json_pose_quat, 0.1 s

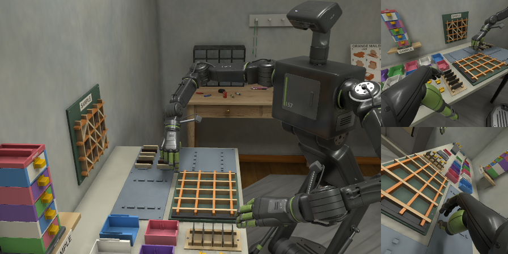R 504 -242 61, 5 5 -100, 61 79 6, 16, tips 15 31 124, 24 62 125, 6 62 125, -10 40 66, -21 39 60. L 534 271 146, -26 -46 -85, -70 70 -16, 96, tips 15 12 123, 21 -106 124, 4 -106 125, -13 -107 122, -28 -104 102. Base. Camera 1103 815 731, -50 -78 -38, -84 54 -2
{"right": {"position": [0.504, -0.242, 0.061], "rotation": [0.015, 0.321, 0.946, 0.029], "gripper": 0.016, "thumb": [0.015, 0.031, 0.124], "index": [0.024, 0.062, 0.125], "middle": [0.006, 0.062, 0.125], "ring": [-0.010, 0.040, 0.066], "little": [-0.021, 0.039, 0.060]}, "left": {"position": [0.534, 0.271, 0.146], "rotation": [0.215, 0.349, -0.895, 0.175], "gripper": 0.096, "thumb": [0.015, 0.012, 0.123], "index": [0.021, -0.106, 0.124], "middle": [0.004, -0.106, 0.125], "ring": [-0.013, -0.107, 0.122], "little": [-0.028, -0.104, 0.102]}, "base": [0.000, 0.000, 0.000]}

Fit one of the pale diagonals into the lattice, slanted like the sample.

{"right": {"position": [0.497, -0.289, 0.058], "rotation": [0.014, 0.320, 0.947, 0.027], "middle": [0.005, 0.062, 0.125], "ring": [-0.010, 0.039, 0.065]}, "left": {"position": [0.533, 0.271, 0.146]}}
